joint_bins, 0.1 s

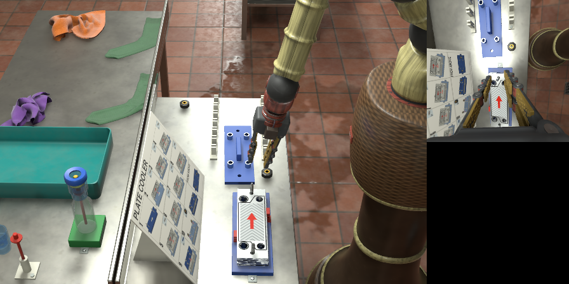R joints -29 38 -3 129 -50 14 -17, 480 187 1023, 18 -11 -98, -98 -9 -17, 32. Torso joints 419. Base. Camera 467 1456 2160, 9 -76 -65, -99 -10 -1

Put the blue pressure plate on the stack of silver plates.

135 131 125 127 170 129 80 62 128 128 128 128
